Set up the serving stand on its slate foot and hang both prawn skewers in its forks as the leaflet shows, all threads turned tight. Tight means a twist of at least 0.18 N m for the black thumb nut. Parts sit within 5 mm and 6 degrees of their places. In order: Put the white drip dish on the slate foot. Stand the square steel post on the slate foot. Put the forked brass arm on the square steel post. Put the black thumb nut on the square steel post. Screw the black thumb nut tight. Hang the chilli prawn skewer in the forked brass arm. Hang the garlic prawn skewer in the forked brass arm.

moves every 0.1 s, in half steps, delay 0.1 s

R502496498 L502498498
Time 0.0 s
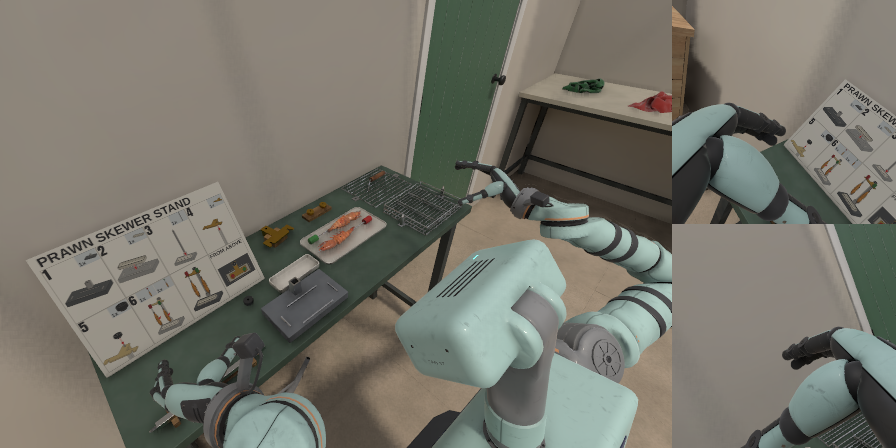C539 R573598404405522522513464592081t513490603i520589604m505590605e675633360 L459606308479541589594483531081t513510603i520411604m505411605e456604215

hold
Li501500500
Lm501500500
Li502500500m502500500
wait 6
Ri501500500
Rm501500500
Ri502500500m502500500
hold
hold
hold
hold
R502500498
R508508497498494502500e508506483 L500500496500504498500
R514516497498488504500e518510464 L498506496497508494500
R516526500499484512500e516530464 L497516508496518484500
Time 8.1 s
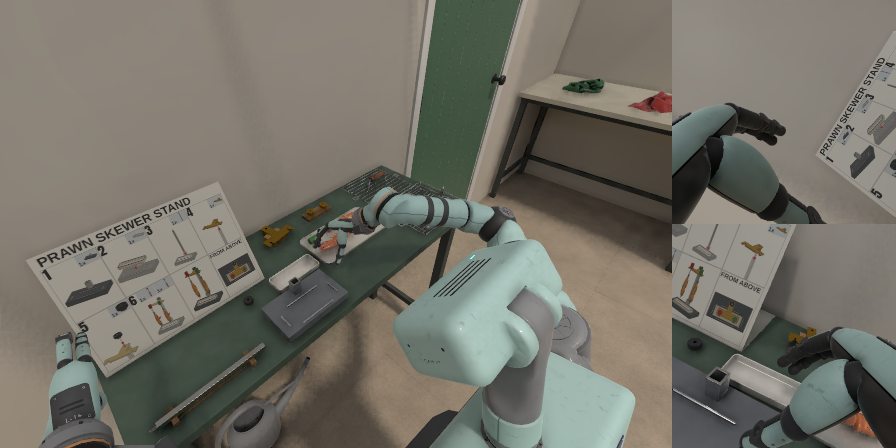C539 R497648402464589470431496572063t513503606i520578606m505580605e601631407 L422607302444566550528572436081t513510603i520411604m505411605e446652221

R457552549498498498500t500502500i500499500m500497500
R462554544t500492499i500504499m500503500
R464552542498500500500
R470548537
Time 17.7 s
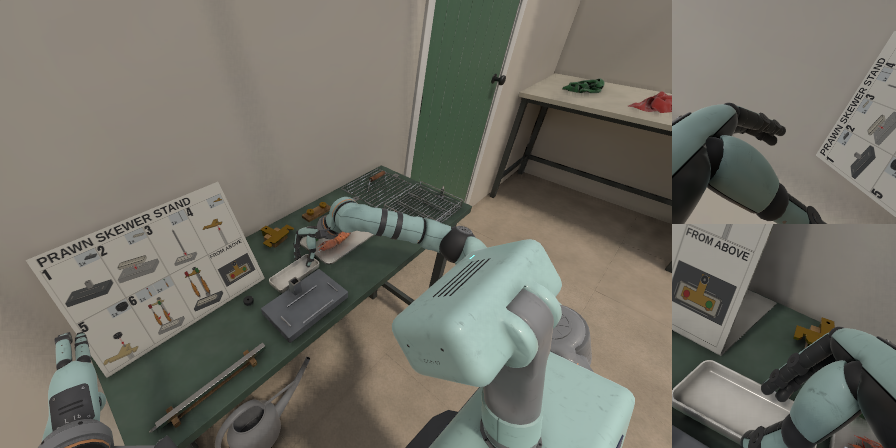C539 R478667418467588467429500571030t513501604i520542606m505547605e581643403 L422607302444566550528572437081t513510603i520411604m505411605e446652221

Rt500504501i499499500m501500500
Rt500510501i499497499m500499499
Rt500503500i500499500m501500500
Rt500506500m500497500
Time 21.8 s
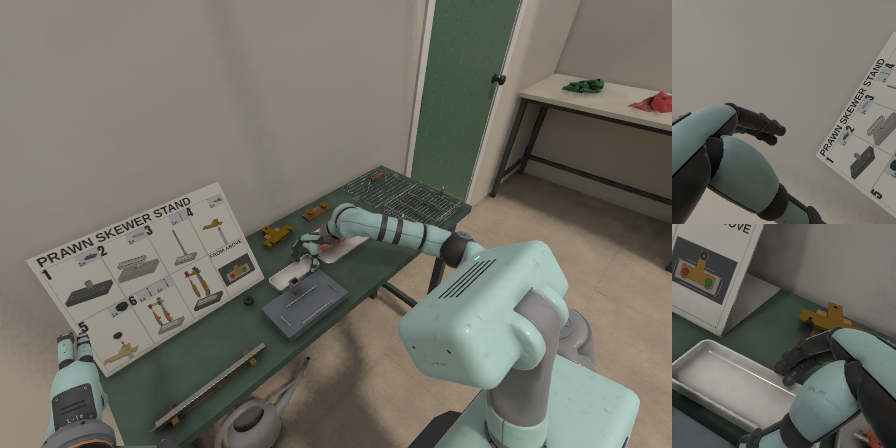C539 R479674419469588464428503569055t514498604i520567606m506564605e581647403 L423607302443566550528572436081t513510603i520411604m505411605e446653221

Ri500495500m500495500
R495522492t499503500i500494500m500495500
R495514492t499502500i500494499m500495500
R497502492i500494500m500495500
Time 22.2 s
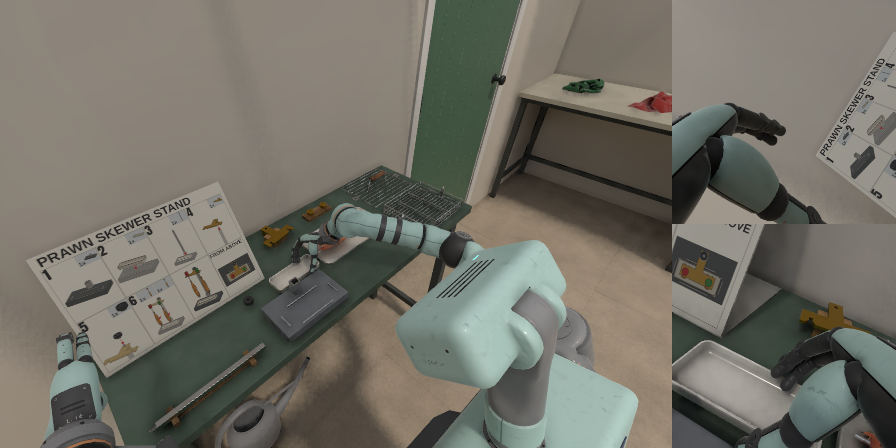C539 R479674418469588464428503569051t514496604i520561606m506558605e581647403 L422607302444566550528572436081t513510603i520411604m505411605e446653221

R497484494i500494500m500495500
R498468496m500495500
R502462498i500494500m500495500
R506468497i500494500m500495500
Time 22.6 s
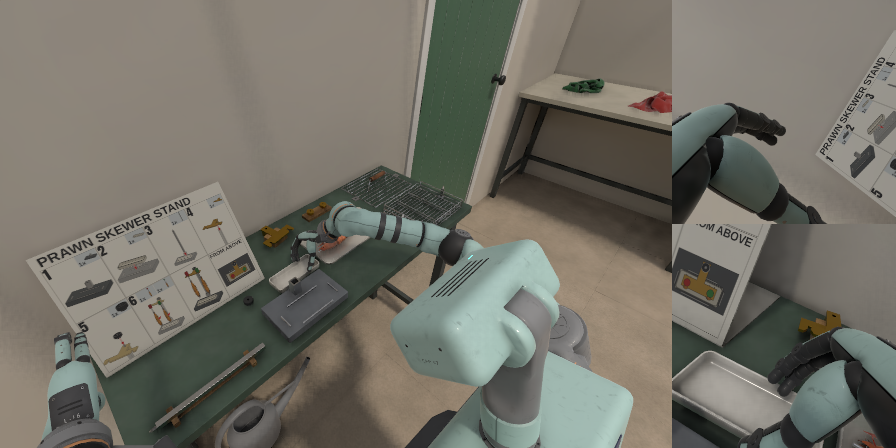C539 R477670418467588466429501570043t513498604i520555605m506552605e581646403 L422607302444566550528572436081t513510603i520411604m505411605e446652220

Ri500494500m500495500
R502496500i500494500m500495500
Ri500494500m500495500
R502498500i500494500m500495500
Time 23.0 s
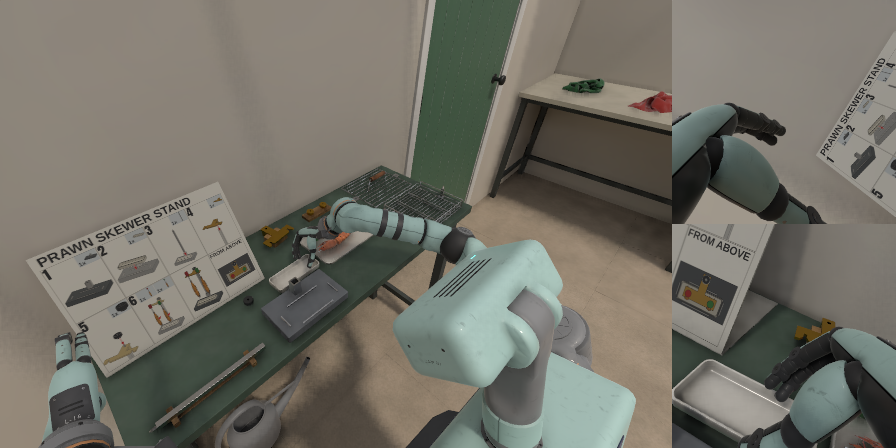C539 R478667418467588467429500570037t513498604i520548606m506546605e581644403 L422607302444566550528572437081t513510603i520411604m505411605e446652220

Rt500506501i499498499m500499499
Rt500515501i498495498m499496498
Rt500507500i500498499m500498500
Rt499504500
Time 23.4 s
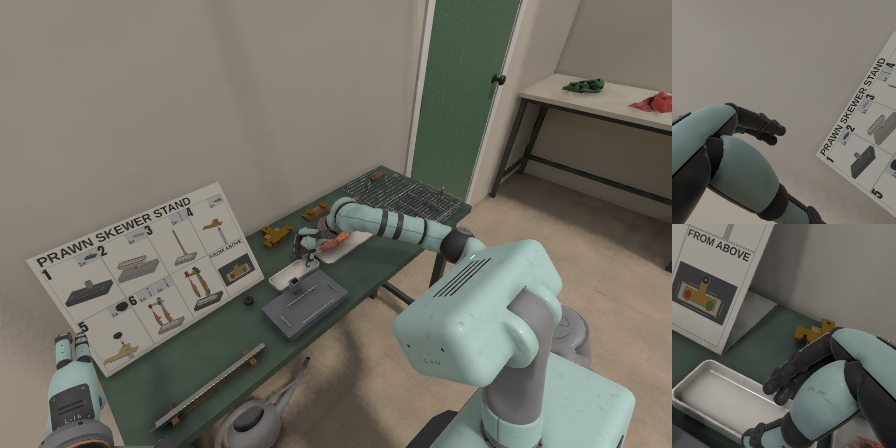C539 R478667418467588467429500570024t513506605i519542605m505542604e581644403 L422607302444566550528572437081t513510603i520411604m505411605e446652221

Rt499505500i501500501
Rt500510500
Rt500511500
Rt500512500
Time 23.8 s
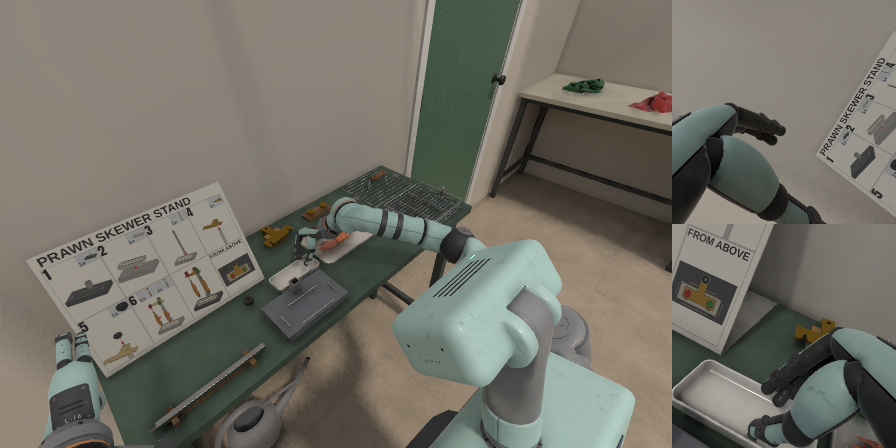C539 R478667418467588467429500570016t513513605i520542606m506541605e581644403 L422607302444566550528572437081t513510603i520411604m505411605e446652221

Rt500510500
Rt500509500
Rt500505500i500511500m500511500
R504496500t500497500i501515501m500517500
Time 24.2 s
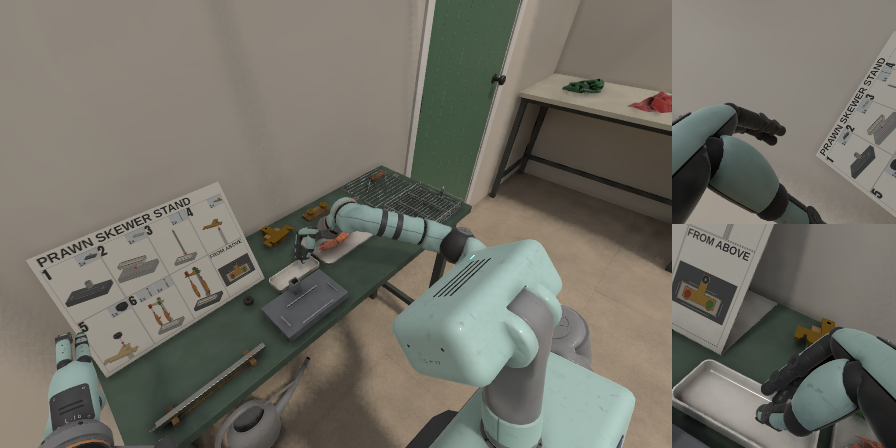C539 R478667418467588467429500570005t513524605i520542606m506542605e581644403 L422607302444566550528572437081t513510603i520411604m505411605e446652221

R504494500t500489500i500520500m500521500
R502492500t500484500i500518500m500520500
R502490500t500482499i499520499m500519500
R504490498t500481499i499520499m500519500
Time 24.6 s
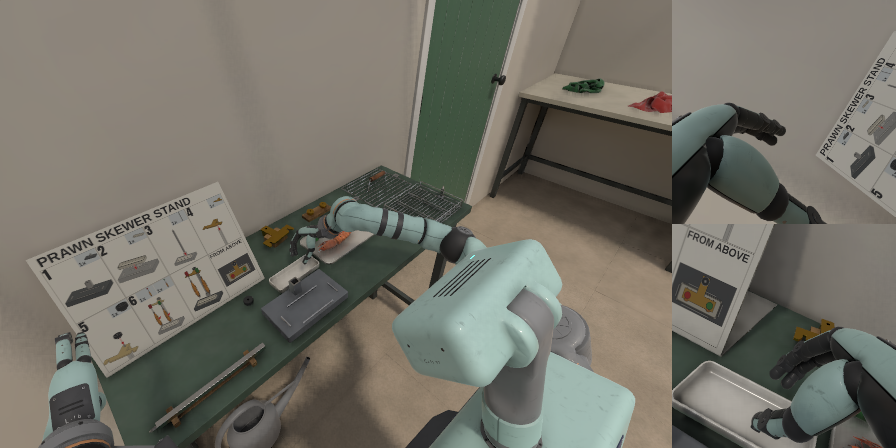C539 R478666418467588467429500570032t513517605i521561606m506562605e581643403 L422607302444566550528572437081t513510603i520411604m505411605e446653221

R506494501
R509504507t500492500
R513512511
R517516512
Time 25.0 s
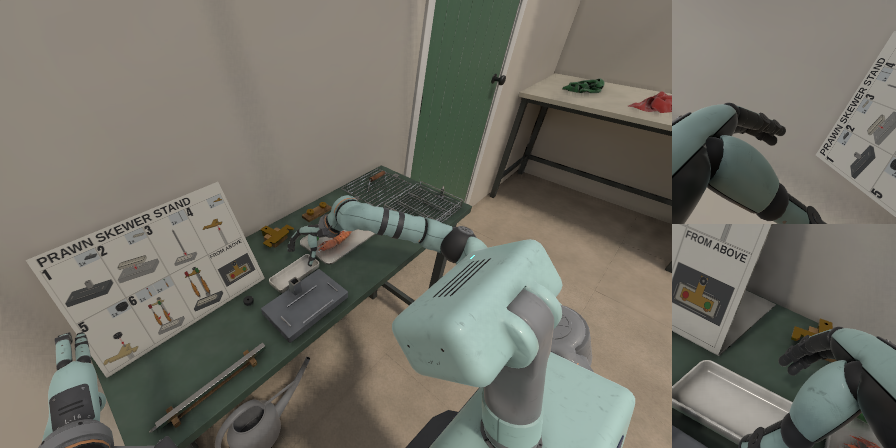C539 R479667419467588467429500570069t513498604i520580605m506580605e582643403 L422607302444566550528572437081t513510603i520411604m505411605e446653221

R515514513502502498500
R509506507
R504500500500500500500
hold
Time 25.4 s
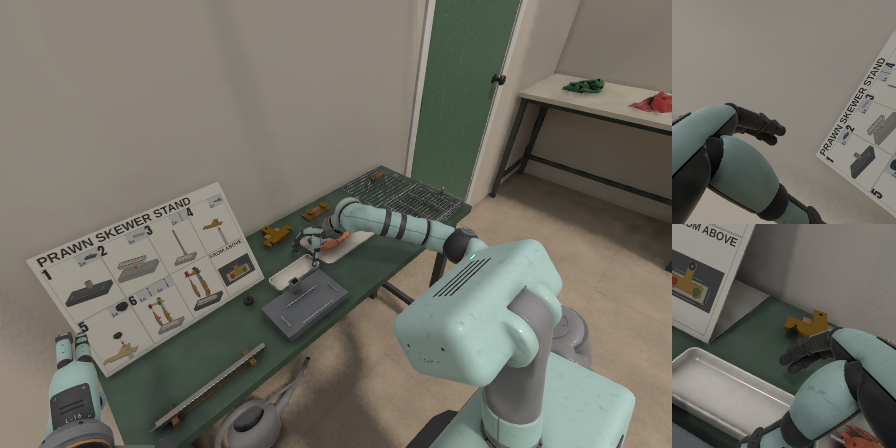C539 R481669421467589467429500571070t513498605i520580605m506581605e584645404 L422607302444566550528572436081t513510603i520411604m505411605e446653221

hold
R500506496
R495516492
R493522489
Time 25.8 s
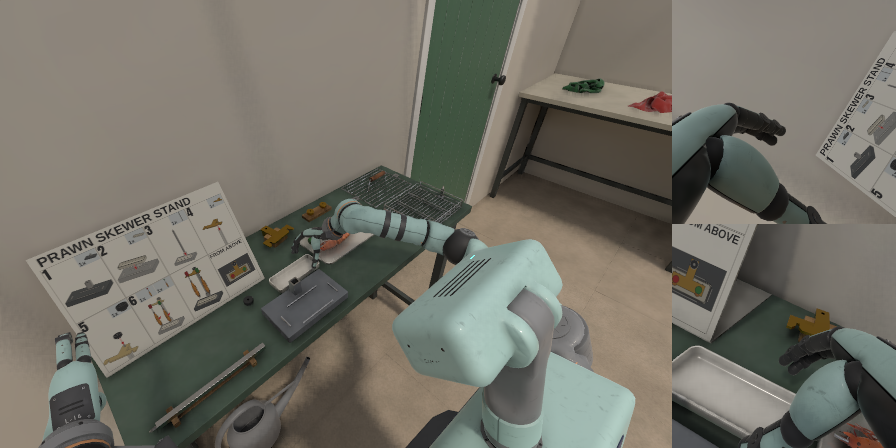C539 R480671420467589467429500571070t513498605i520580605m506581605e584645404 L422607302444566550528572436081t513510603i520411604m505411605e446653221

R491526489t500502500i500496500m500497500
R493522491t500504500i500494500m500495500
R493528489i500494500
R491530489500500502500t500506500i500494500m500495500
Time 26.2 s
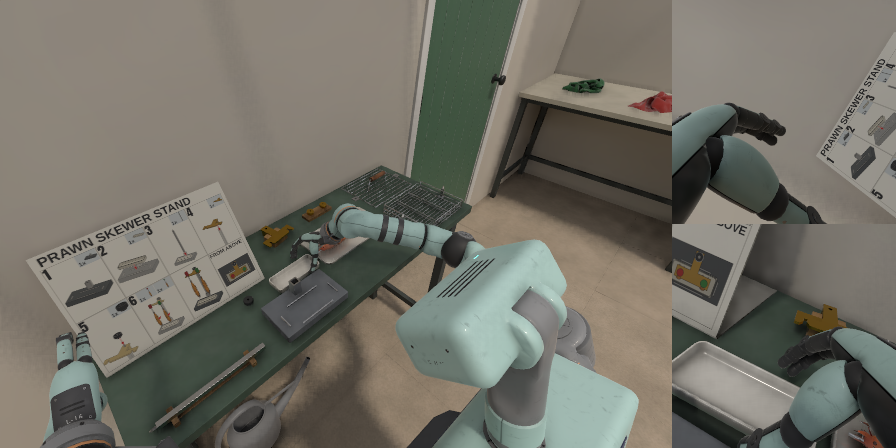C539 R479673419468588466429501570066t513498604i520576605m506578605e582647403 L423607302443566550528572437081t513510603i520411604m505411605e446653221

Rt500507500i500494500m500495500
Rt500508501i500494501m500495500
Ri500495501m500495500
R491528493i500495500m500495500
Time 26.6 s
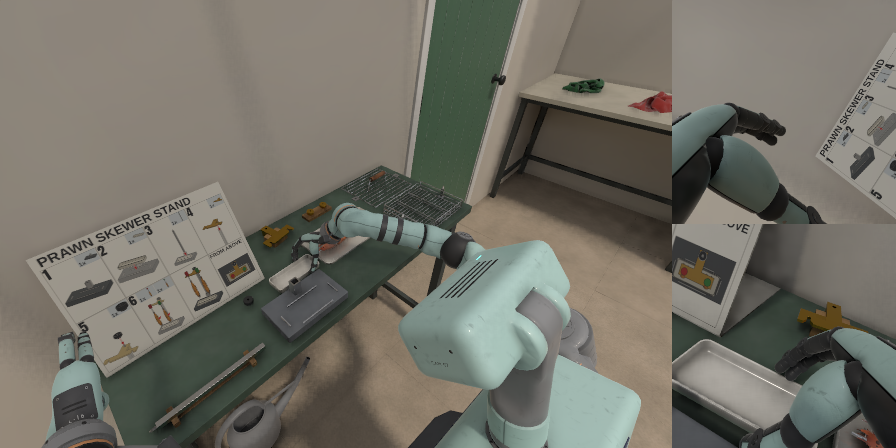C539 R479674419469588464428503569059t513499604i520569606m506572605e581647403 L423607302443566550528572436081t513510603i520411604m505411605e446653221

Ri500495500m500495500
Ri501495500m500495500
Ri501495500m500495500
Ri500494500m500495500
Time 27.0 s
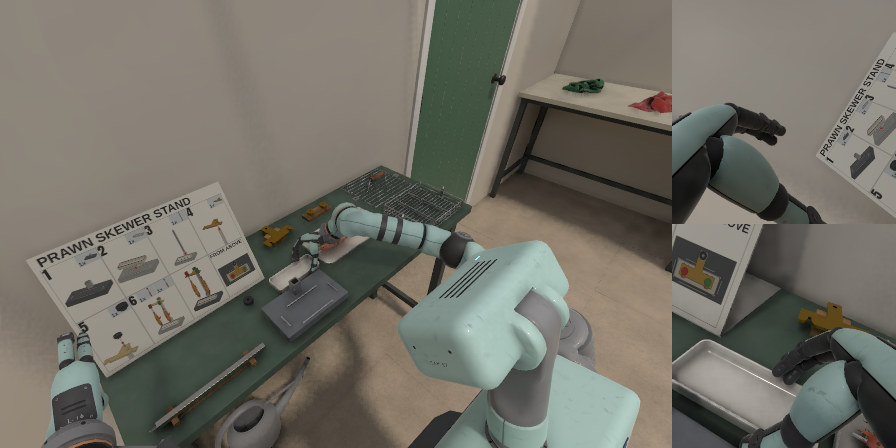C539 R479674419469588464428503569054t512499604i520563606m506566605e581647403 L423607302443566550528572436081t513510603i520411604m505411605e446653221

Rt501503501i500493500m500495500
Ri500494500m500495500
R491526493i500493500m500495500
R493518491t500503501i500493500m500495500
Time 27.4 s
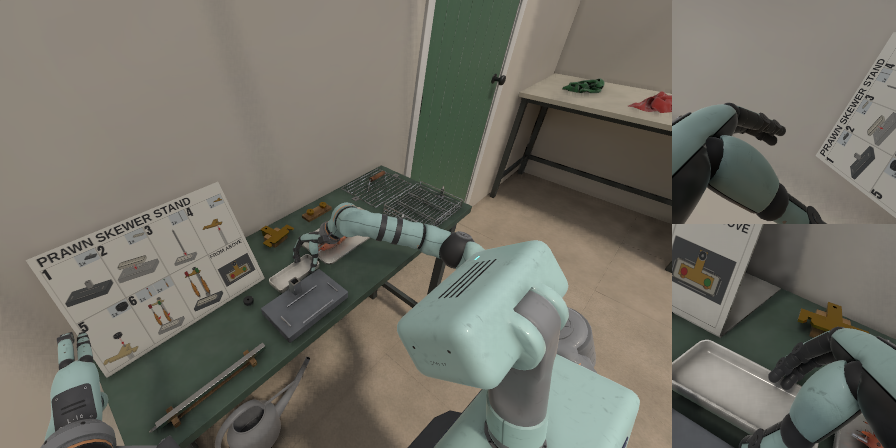C539 R479674419469588464428503569048t512498604i520556606m506560605e581647403 L423607302443566550528572436081t513510603i520411604m505411605e446653221

R495504490t500503501i500493500m500495500
R495486492t500502501i500493500m500495500
R498470496i500493500m500495500e502482502
R504462498t500499500i500493500m500495500e502478502
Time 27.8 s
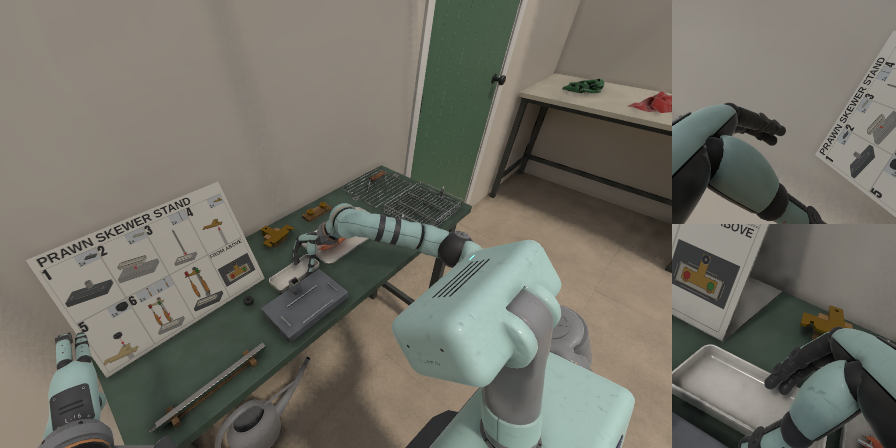C539 R477672418468588465428502570040t513499605i520548606m506554605e581647403 L422607302444566550528572436081t513510603i520411604m505411605e446653221

R506470497i500494499m500494500
R504484500t500498500m500494500
Rm500494500
Rt500499500m500494500
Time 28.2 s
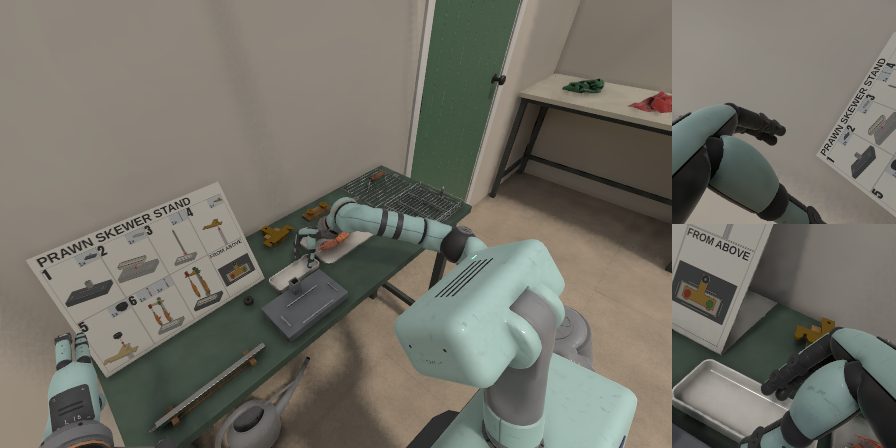C539 R478667418467588467429500570035t512497605i520542605m506548606e581643403 L422607302444566550528572437081t513510603i520411604m505411605e446652220

Rt500501500i499499500m500499499
Rt500510501i498496498m499497497
Rt500503500i499500500m500498500
Rt500502500
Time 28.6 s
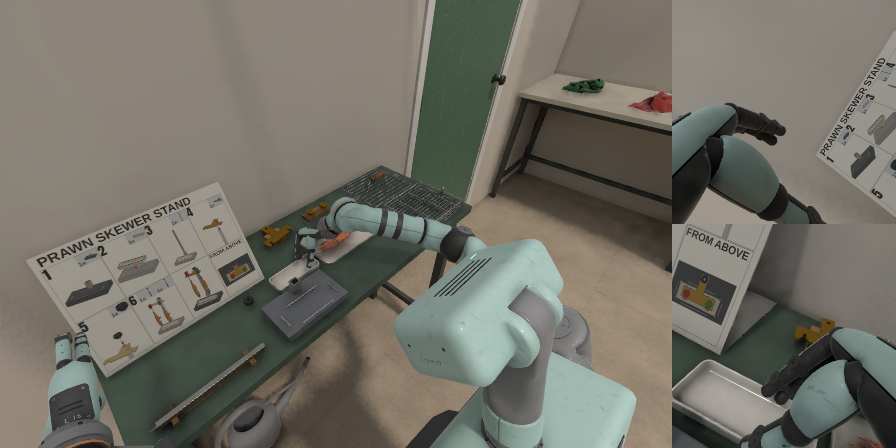C539 R478667418467588467429500570031t512499605i520540605m505544604e581643403 L422607302444566550528572437081t513510603i520411604m505411605e446652220

Rt500499499i501503501
Rt500501499
hold
Rt500504500
Rt500507500
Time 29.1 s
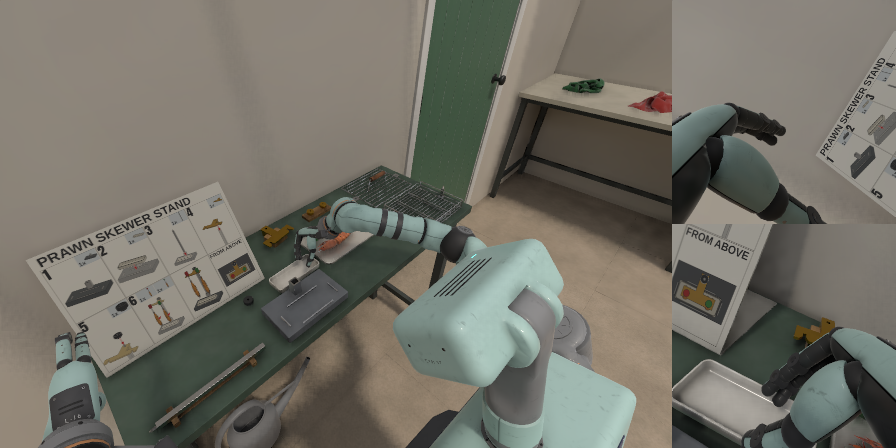C539 R478667418467588467429500570027t513502604i520542605m506542606e581643403 L422607302444566550528572437081t513510603i520411604m505411605e446652221

Rt500508500
Rt500509500
Rt500511500
Rt500510500
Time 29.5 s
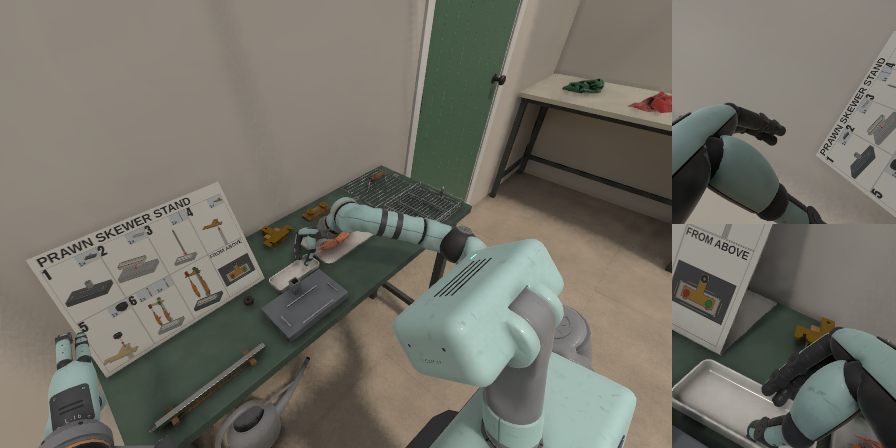C539 R478667418467588467429500570018t513511605i520542605m506542606e581643403 L422607302444566550528572437081t513510603i520411604m505411605e446652221

Rt500510500
Rt500508500
Rt500508500
Rt500507500
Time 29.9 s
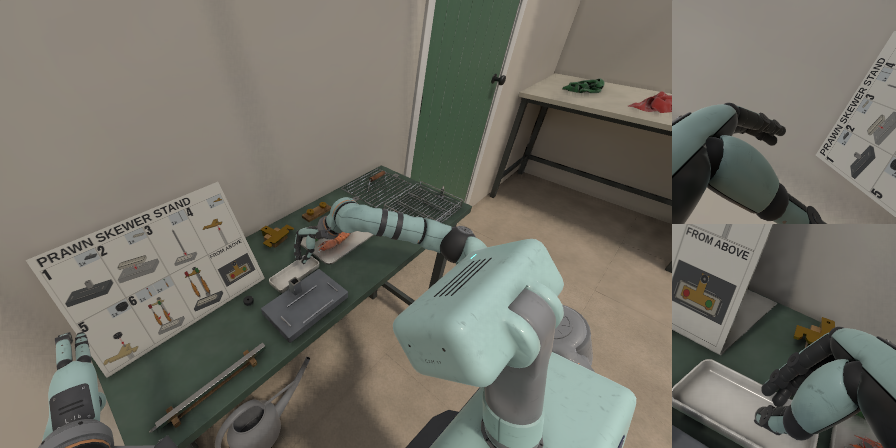C539 R478667418467588467429500570007t513522605i520542605m506542606e581643403 L422607302444566550528572437081t513510603i520411604m505411605e446652221

Rt500504500i500508501m500510500
Rt500496500i501517501m500515500
R502494498t500489500i501517501m500519500
R502492498t500484500i500517500m500519500
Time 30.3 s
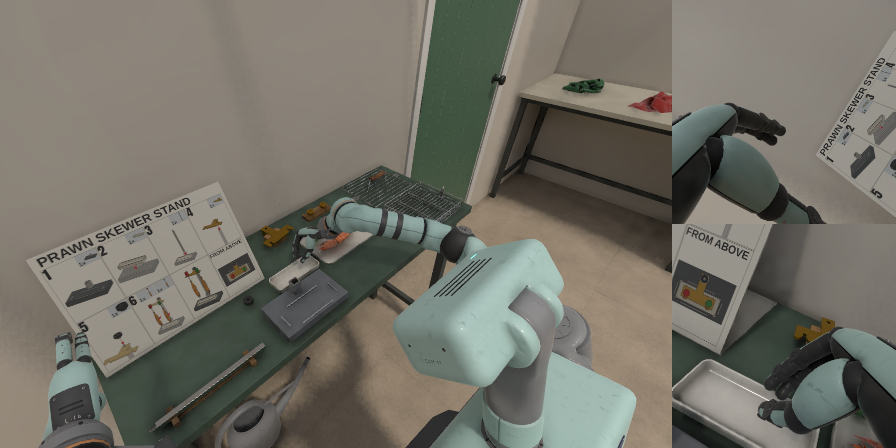C539 R478667418467588467429500570014t513525605i520551606m506552605e581643403 L422607302444566550528572436081t513510603i520411604m505411605e446653221

R504492500t500482500i499519499m500519500
R504490500t500481500i499521499m500519500
R504492502t500485500i500517500m500514500
R509500505i500509500
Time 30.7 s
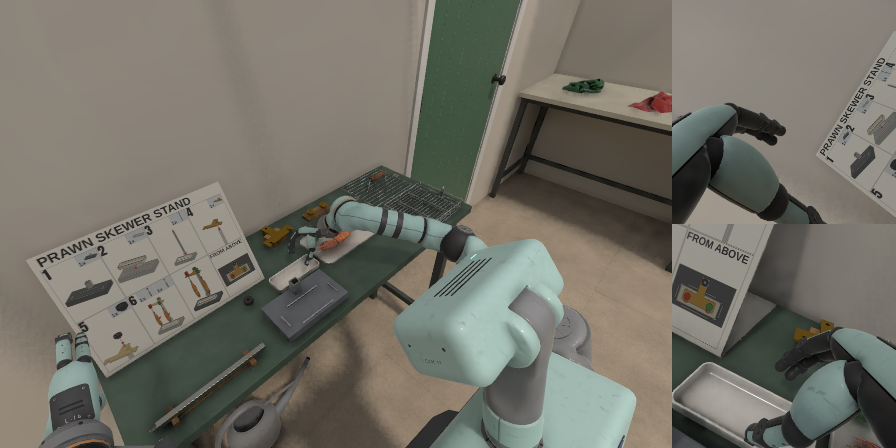C539 R478666418467588467429500570058t513504605i520575606m506575606e581642403 L422607302444566550528572436081t513510603i520411604m505411605e446653221

R515510509
R517516512
R515516513
R511508507
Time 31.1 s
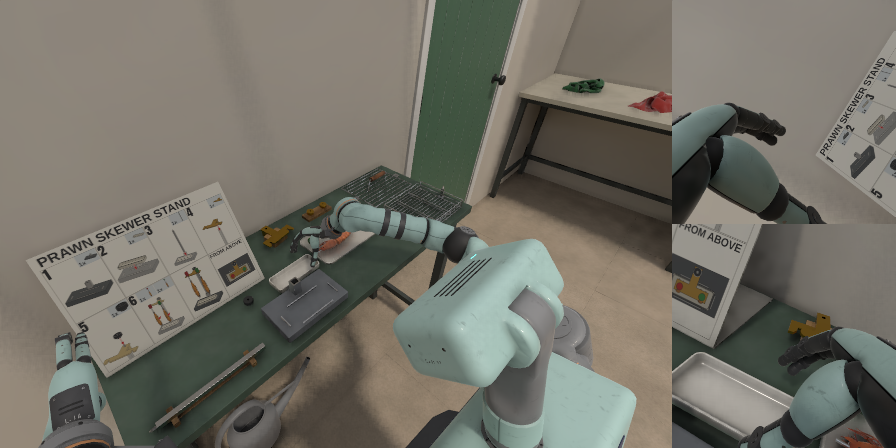C539 R480668420467588467429500570070t513498605i520580606m506580606e583644404 L422607302444566550528572436081t513510603i520411604m505411605e446653221

hold
hold
R502498498
R498506496
R495514492
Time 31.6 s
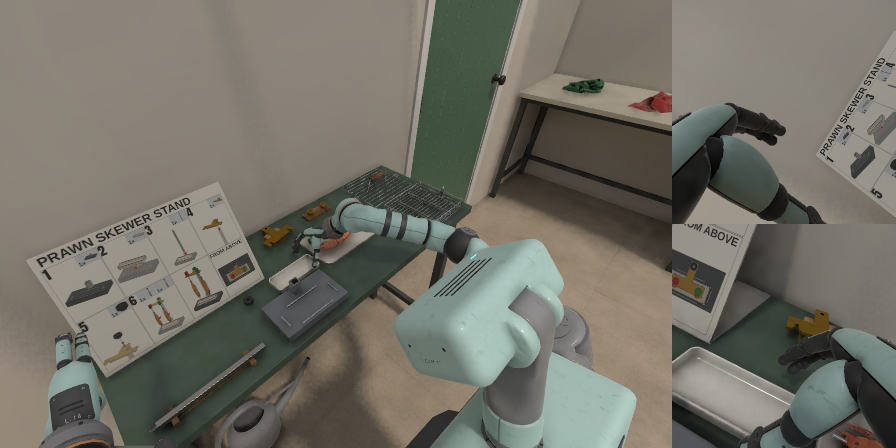C539 R481670421467588467429500570070t513498605i520580606m506580606e584645404 L422607302444566550528572437081t513510603i520411604m505411605e446653220

R493520489500502498500
R491524487t500501500i500499500m500498500
R493522489502500500500t500504500i500497500m500496500
R493526489
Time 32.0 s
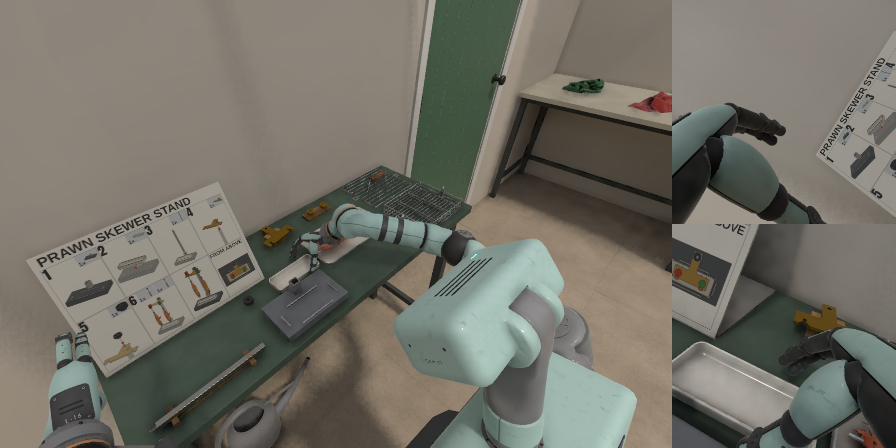C539 R479673419467588467430501571071t513496605i520580606m506580606e582646403 L422607302444566550528572437081t513510603i520411604m505411605e446652221

R493528491i500497500m500495500
Rt500506500i500497499m500495499
Ri500497500m500495500
Rt500508501i500496500m500495500
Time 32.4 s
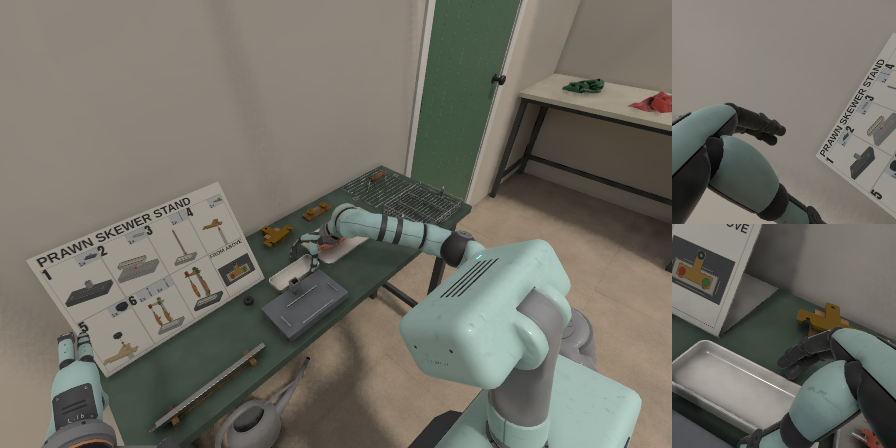C539 R479674419469588465429502570066t513497604i520576606m506574605e581646402 L423607302444566550528572436081t513510603i520411604m505411605e446653221

Ri500495500m500495500
Rm500495500
Ri500496500m500495500
Ri500495500m500495500
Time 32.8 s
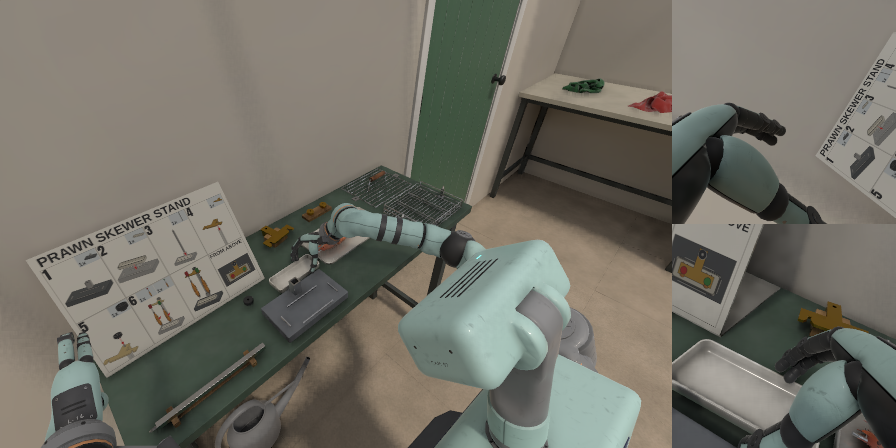C539 R479674419469588465428503570059t513498604i520571605m506568605e581646402 L423607302443566550528572436081t513510603i520411604m505411605e446653221

Ri500495500m500495500
Rt500503501i500495500m500495500
Ri500495500m500495500
R493524493i500495500m500495500
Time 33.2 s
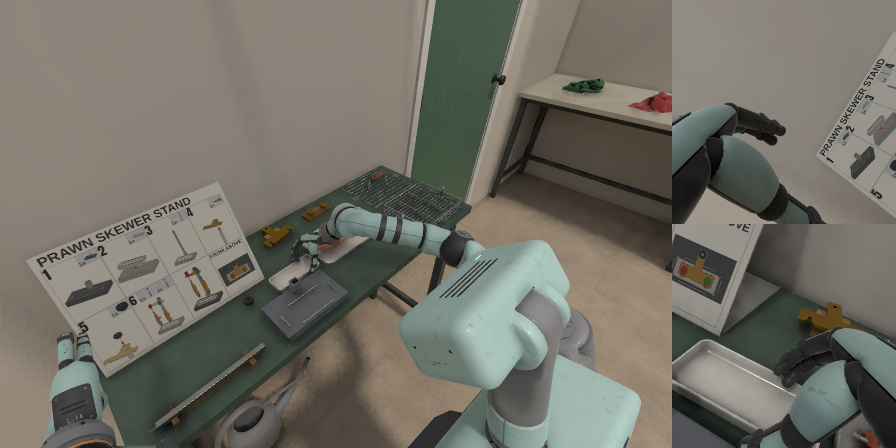C539 R479674419470588465428503570054t513498604i520565605m506563605e581646402 L423607302443566550528572436081t513510603i520411604m505411605e446653221

R495516492t500503501i500495500m500495500
R495504492t500502501i500495500m500495500
R497486494i500495500m500495500
R499468494t501501500i500495500m500495500
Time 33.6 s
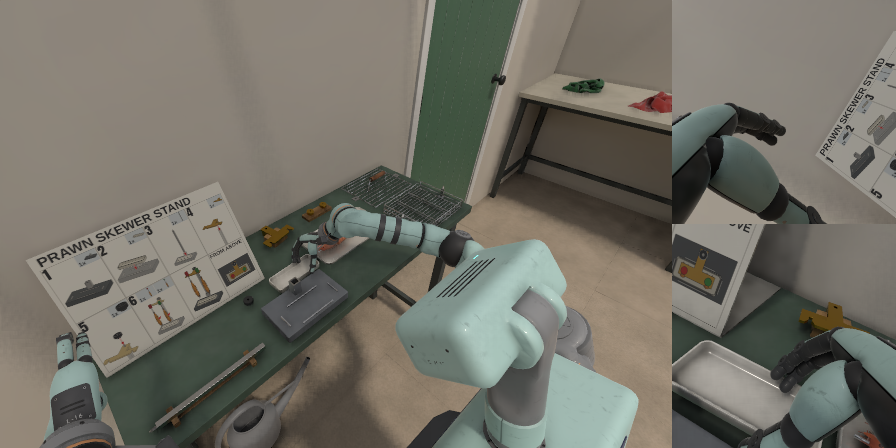C539 R478674418470589465429503570049t512496604i520560605m506557605e580646403 L422607302444566550528572436081t513510603i520411604m505411605e446653221

R502462498i500495500m500495500
R504470498i500495500m500495500
R504484500t500499500i500495500m500495500
Ri500495500m500495500
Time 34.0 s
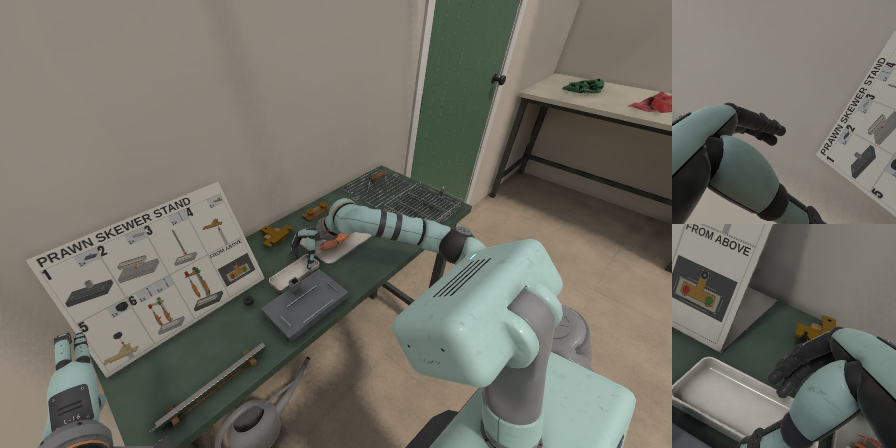C539 R478668418468589467429500571042t513497604i520554605m506551605e581643403 L422607302444566550528572437081t513510603i520411604m505411605e446652220

Ri500494500m500494500
Ri500494500m500494500
R504498498i500494500
Ri500495499m500499499
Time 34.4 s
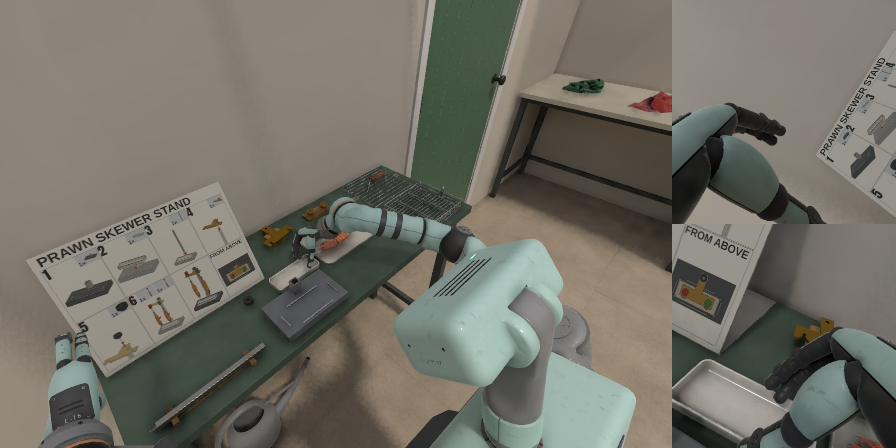C539 R478667418467589467429500571037t513497604i520547606m506544606e581643403 L422607302444566550528572437081t513510603i520411604m505411605e446652220

Rt500508501m499497498
Rt500503500i500497500m500499500
Rt500504500
Rt500502499
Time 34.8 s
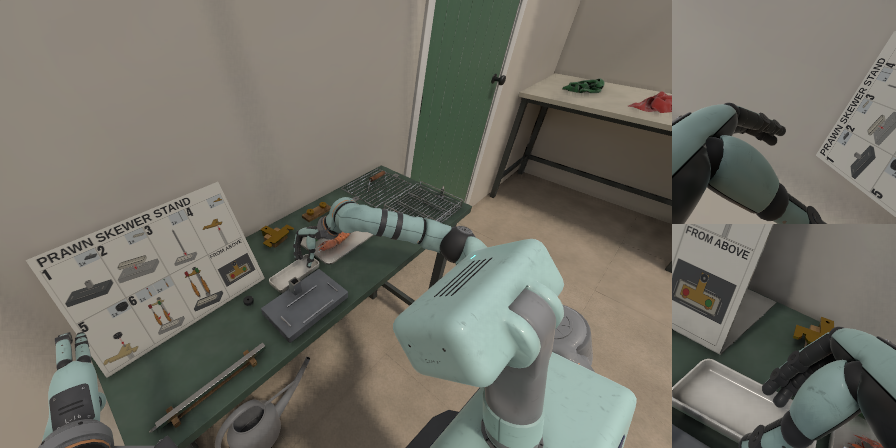C539 R478667418467589467429500571028t513501605i520542605m505541604e581643403 L422607302444566550528572437081t513510603i520411604m505411605e446652221

Rt500504500
Rt500505500
Rt500507500
Rt500508500
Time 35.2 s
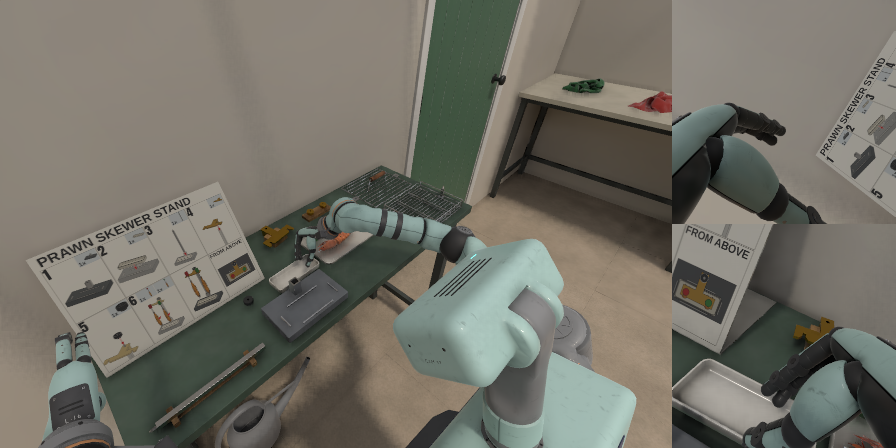C539 R478667418467589467429500571024t513505605i520541605m506541605e581643403 L422607302444566550528572437081t513510603i520411604m505411605e446652221

Rt500510500
Rt500511500
Rt500510500
Rt500510500
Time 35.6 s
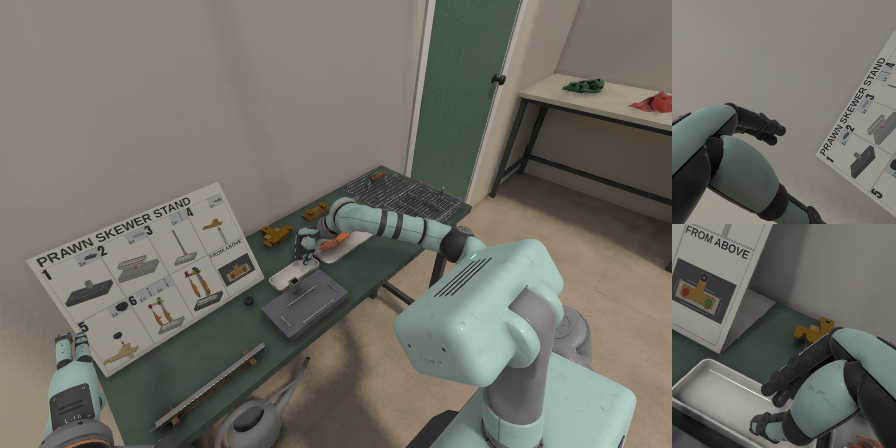C539 R478667418467589467429500571013t513516605i520541605m506541605e581643403 L422607302444566550528572437081t513510603i520411604m505411605e446652221

Rt500509500
Rt500508500
Rt500502500i501512500m500513500
R502498500t500494500i500517501m500518500
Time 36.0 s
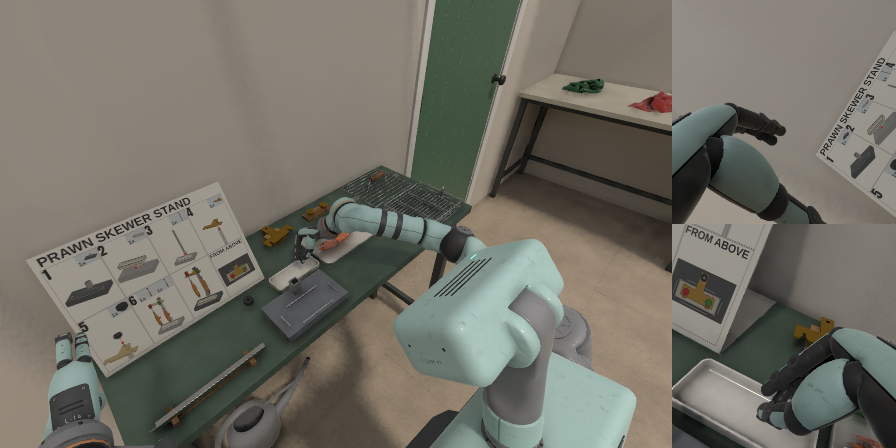C539 R478667418467589467429500571003t513526605i520541605m506542605e581643403 L422607302444566550528572436081t513510603i520411604m505411605e446652221

R502500500t500487500i501524501m500521500
R502500500t500483500i500521500m500520500
R502500502t500482500i500520499m500519500
R502500502t500482500i499517499m500518500
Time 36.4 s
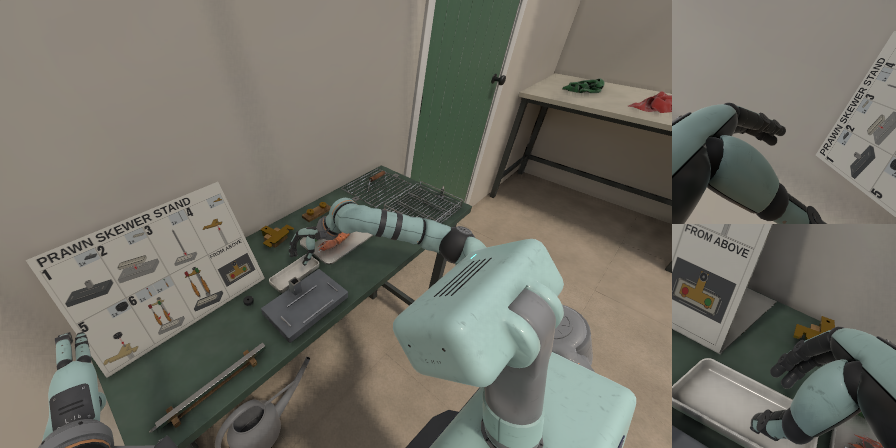C539 R477668418467589467429500571035t513516605i521563606m506563606e581643403 L422607302444566550528572436081t513510603i520411604m505411605e446653221

R502500500
R502502500
R502502502
R502500502
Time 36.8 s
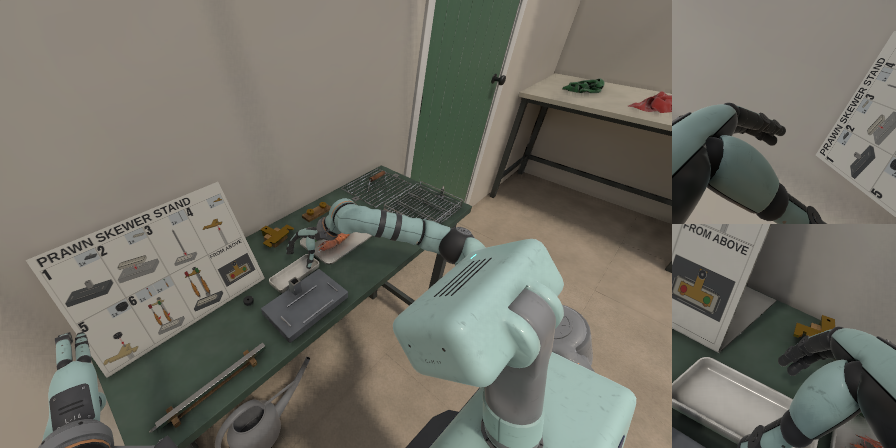C539 R477669419467589467429500571070t513498605i520580605m506580606e581644403 L422607302444566550528572436081t513510603i520411604m505411605e446653221

R502500500
R502500500
R502500502
R502500502
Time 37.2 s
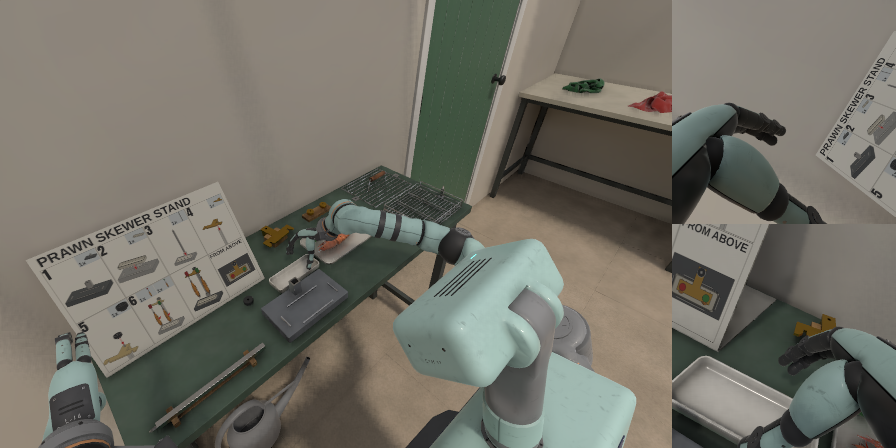C539 R477669419467589467429500571070t513498605i520580605m506580606e580644403 L422607302444566550528572436081t513510603i520411604m505411605e446653221

R502500502
R502500502
R502500500498498502500
R502500500
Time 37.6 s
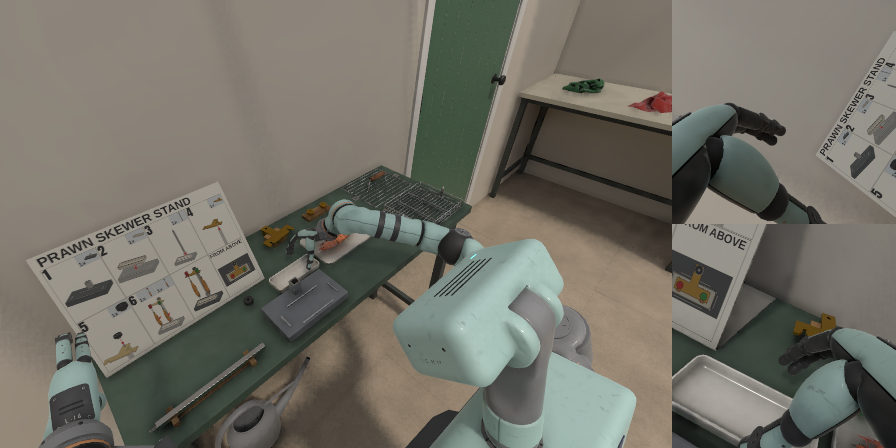C539 R477670419467589467429500571070t513498605i520580605m506580606e580644403 L422607302444566550528572436081t513510603i520411604m505411605e446653221

R502500502500500500500
hold
R502498500
R502500500
hold
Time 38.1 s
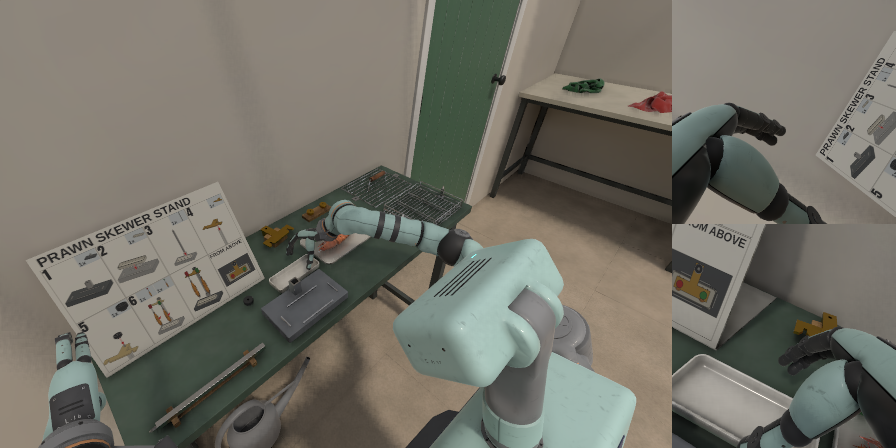C539 R477671420467588467429500570070t513498605i520580605m506580606e580645402 L422607302444566550528572436081t513510603i520411604m505411605e446653221

hold
hold
R504504500
R504514500
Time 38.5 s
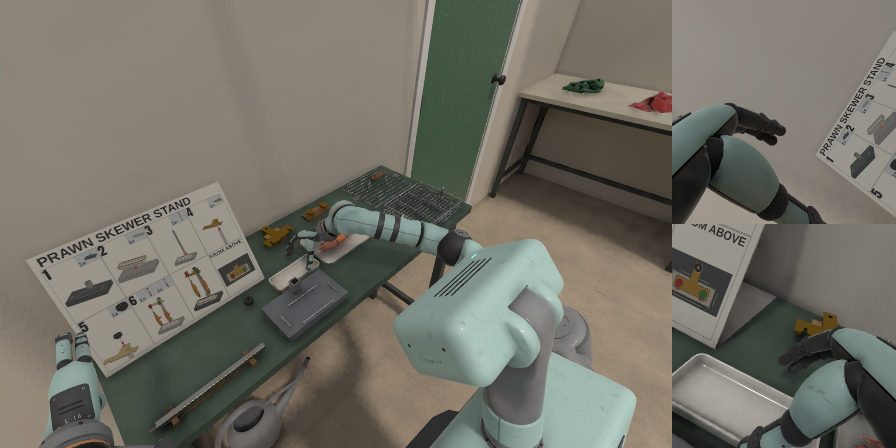C539 R477671420467588467429500570070t513498605i520580605m506580606e580645402 L422607302444566550528572436081t513510603i520411604m505411605e446653221

R504520500
R504524500t500501500i500498500m500498500
R502522500t500503500i500496500m500495500
R502514500502500502500i500496500
